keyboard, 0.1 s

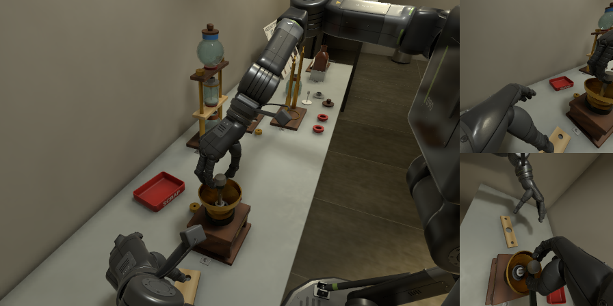R -9 441 519, 1 100 1, -82 1 -57, 40, tips 15 19 124, 24 74 125, 7 74 125, -10 40 66, -21 39 60. L -124 487 338, 20 83 53, 80 17 -57, 96, tips 15 12 123, 21 -106 124, 4 -106 125, -13 -107 122, -28 -104 102. Base. Camera 650, 1 58 81, 100 -2 0

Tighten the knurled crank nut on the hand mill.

R> q6
